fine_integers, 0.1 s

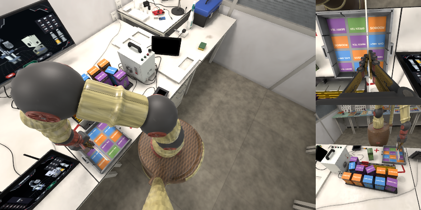R 435 249 123, 3 0 -100, 10 99 0, 2. Base. Camera 9 141 955, 23 -38 -89, -85 -53 0
43481,24879,12258,1574,31117,-7,198,0,0,0

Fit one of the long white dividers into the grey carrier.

43556,24837,11379,1574,31116,-21,0,3,-9,0
